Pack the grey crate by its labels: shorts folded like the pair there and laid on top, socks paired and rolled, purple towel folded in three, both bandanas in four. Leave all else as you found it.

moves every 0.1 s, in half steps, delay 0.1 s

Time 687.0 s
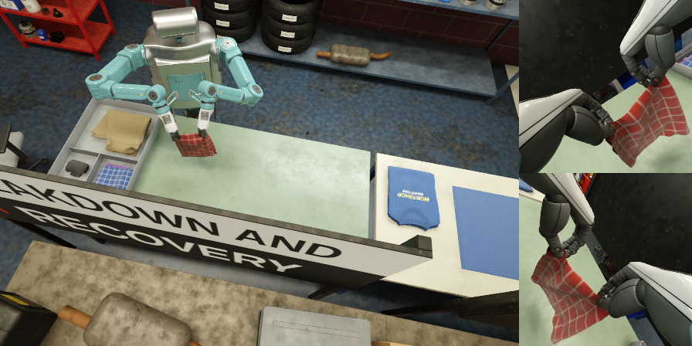C562 R409810459507600503533500406000t517547622i521558626m503552623e325770497 L440810463491600500504500600000t519455622i521441625m505449622e499801518

B493441452
Li498525489 B493439450
B493439449
B493441451
Lt501472484 B494447456
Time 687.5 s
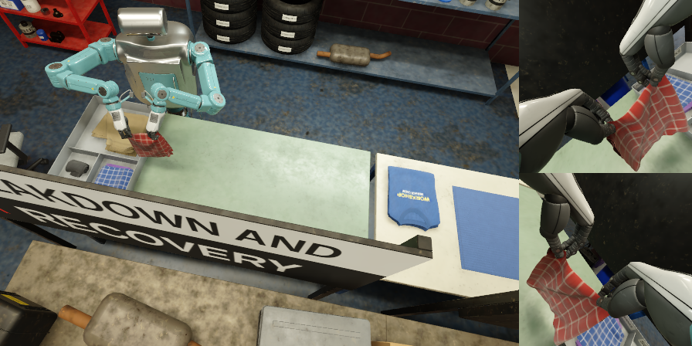C562 R351810461508600501515500401000t517547622i521558626m503552623e277770514 L382810459492600502523500597000t519455622i521441626m505450621e451801502

Lm500504499 B495456463
B496466471
B497477480
Li498526488 B499489491
Lt501472484
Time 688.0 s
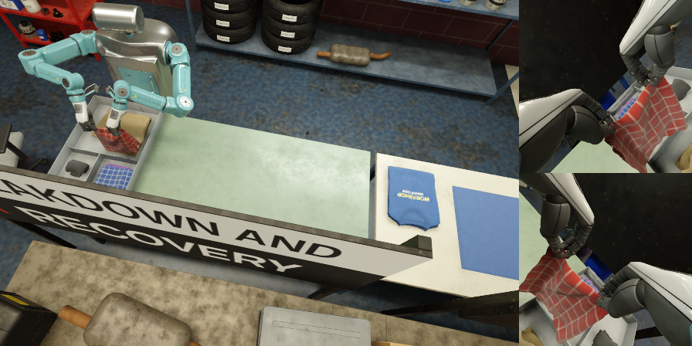C562 R311810469508600500502500400000t517547622i521558626m503552623e245770532 L342810463493600503535500594000t519454622i522441626m504451622e416801496

hold
hold
hold
hold
hold
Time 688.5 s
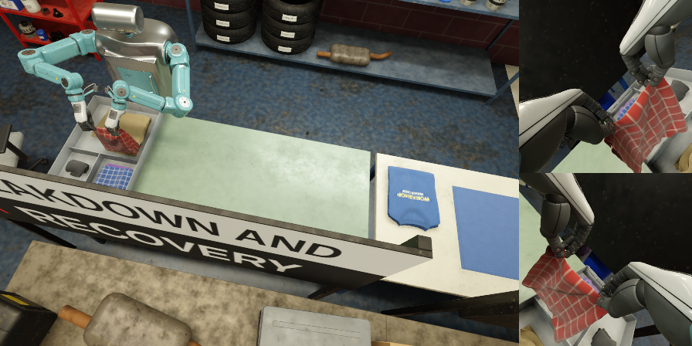C562 R311810469508600500501500400000t517547622i521558626m503552623e245770532 L342810463492600503536500593000t518454622i521441626m504451622e416801496

hold
hold
hold
hold
hold
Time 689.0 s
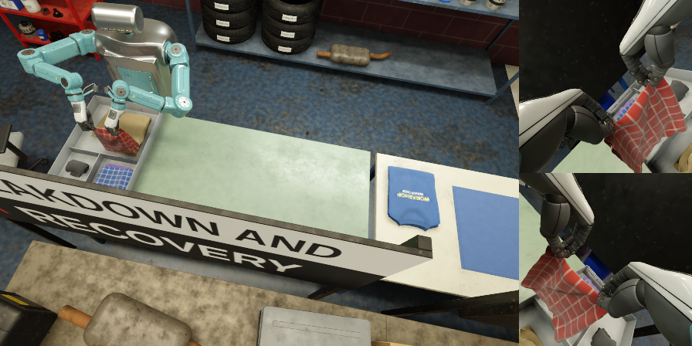C562 R311810469508600500501500400000t517547622i521558626m503552623e244770532 L342810463492600503536500593000t518454622i521441626m504451622e416801496

hold
hold
hold
hold
hold
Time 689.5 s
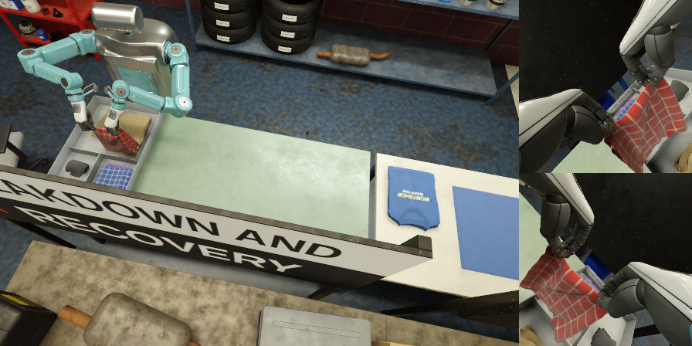C562 R311810469508600500501500400000t517547622i521558626m503552623e244770532 L342810463492600503536500593000t518454622i521441626m504451622e416801496

hold
hold
hold
hold
hold
